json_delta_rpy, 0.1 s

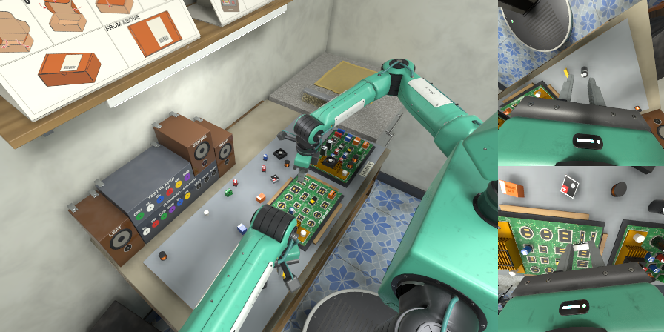R 500 -167 87, 1 0 -100, 28 -96 1, 31. L 362 218 167, 0 0 -100, 66 75 0, 29. Base. Camera 199 467 867, 45 -52 -73, -78 -62 -4

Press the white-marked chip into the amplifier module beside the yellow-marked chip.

{"right": {"position": {"x": -9.4, "y": 11.8, "z": -7.9}, "rotation": {"roll": 0.0, "pitch": -0.4, "yaw": -4.4}, "grip": 0.00}}
